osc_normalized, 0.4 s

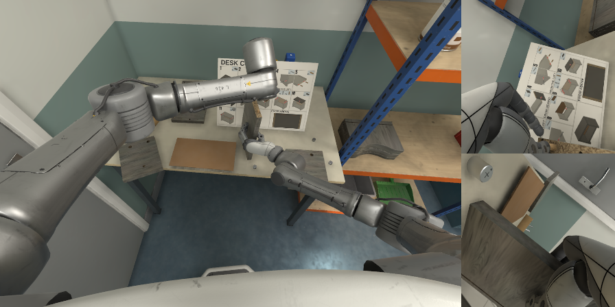R 677 -131 929, 100 8 0, -8 100 0, 11, tips 16 34 134, 25 61 135, 7 61 135, -11 60 131. L 734 -149 1088, 29 30 -91, -70 71 1, 2, tips 17 -38 133, 17 -65 135, 7 -48 80, -11 -44 71. Base. Head -5 56. Camera 122 -8 1587, 56 -5 -83, -9 -100 0

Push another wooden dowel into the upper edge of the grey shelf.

[0.000, 0.000, 0.000, 0.000, 0.000, 0.000, 0.99, 0.000, 0.000, 0.000, 0.000, 0.000, 0.000, 0.002, 0.014, 0.012, 0.000, 0.000, 0.000, 0.000, 0.004, -0.015, 0.000, 0.000, 0.000, 0.91, -0.007, 0.005, 0.006, 0.000, 0.000, 0.000, 0.000, 0.000, 0.000, 0.000, 0.000, 0.000, 0.000, 0.000, 0.000, 0.000, 0.000]
